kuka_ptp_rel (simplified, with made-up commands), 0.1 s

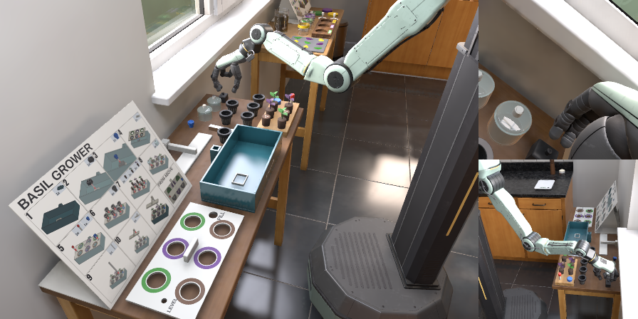R joints 37 28 79 15 -70 -22, 667 -350 60, 5 -1 -100, 97 -25 5, 43, tips 20 25 149, 30 87 150, 8 88 150, -13 49 80. Torso joints 643. Base. Camera 539 1018 730, 5 -80 -60, -100 -5 -1

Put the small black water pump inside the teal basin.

PTP_REL {A1 -0.29, A2 0.49, A3 -1.75, A4 -0.07, A5 1.28, A6 -0.06}
GRIP(43.0)
